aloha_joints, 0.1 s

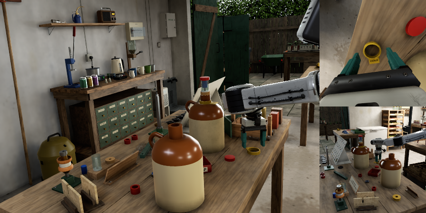R joints 26 76 95 65 -79 -80 -24, 601 -510 43, 0 0 -100, 93 37 0, 77. Torso joints 381. Base. Camera 599 769 551, 32 -92 -24, -95 -31 -8
[0.446, 1.331, 1.650, 1.135, -1.380, -1.402, -0.410, 0.82, 0.381, 0.000, 0.000, 0.000]

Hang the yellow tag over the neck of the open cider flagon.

[0.444, 1.308, 1.653, 1.124, -1.367, -1.381, -0.384, 0.82, 0.380, 0.000, 0.000, 0.001]
